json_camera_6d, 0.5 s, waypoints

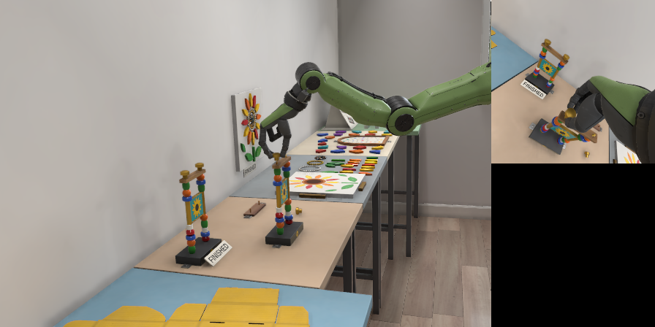R 85 -29 1423, 11 97 23, -94 2 35, 17, tips 15 31 124, 23 63 125, 7 62 125, -10 43 56. Base. Camera 554, -6 -97 -22
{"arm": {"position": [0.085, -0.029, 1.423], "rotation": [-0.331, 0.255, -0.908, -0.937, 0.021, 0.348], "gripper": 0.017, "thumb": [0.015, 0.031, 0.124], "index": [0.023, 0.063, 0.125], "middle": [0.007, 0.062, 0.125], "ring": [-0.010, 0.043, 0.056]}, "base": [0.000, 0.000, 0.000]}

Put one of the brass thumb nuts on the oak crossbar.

{"arm": {"position": [0.086, -0.021, 1.425], "rotation": [-0.340, 0.256, -0.905, -0.934, 0.021, 0.357], "gripper": 0.001, "thumb": [0.016, 0.045, 0.120], "index": [0.023, 0.056, 0.122], "middle": [0.007, 0.056, 0.123], "ring": [-0.010, 0.043, 0.056]}, "base": [0.000, 0.000, 0.000]}
